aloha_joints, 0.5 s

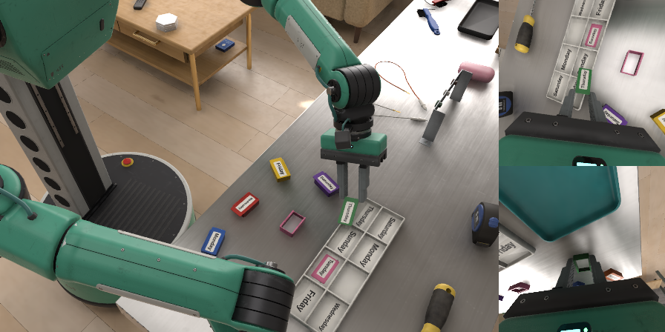R joints 85 35 -96 48 -71 98 44, 701 -360 18, -35 21 -91, -52 -85 0, 30. L joints 86 1 -93 43 -84 59 -56, 816 -71 56, 26 -37 -89, -95 5 -30, 27. Torso joints 594. Camera 858 -608 727, -29 58 -76, 90 43 -1
[1.509, 0.022, -1.631, 0.756, -1.460, 1.025, -0.984, 0.25, 1.480, 0.613, -1.670, 0.837, -1.238, 1.709, 0.766, 0.27, 0.594]

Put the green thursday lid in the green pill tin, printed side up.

[1.498, -0.010, -1.592, 0.585, -1.421, 1.070, -1.285, 0.19, 1.480, 0.613, -1.670, 0.837, -1.239, 1.708, 0.766, 0.21, 0.594]
